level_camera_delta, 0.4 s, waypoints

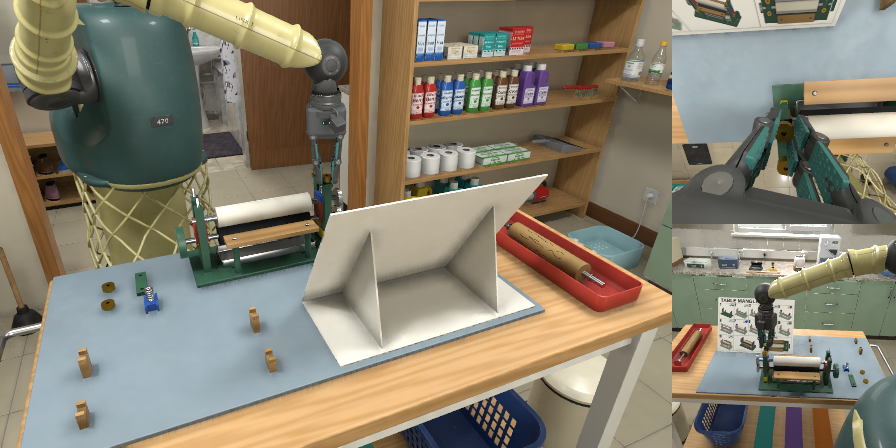R -19 373 965, 0 100 0, -100 0 -6, 20. Base. Camera 1439, 0 46 89, 100 0 0

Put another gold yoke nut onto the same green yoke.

R499500499499583500513
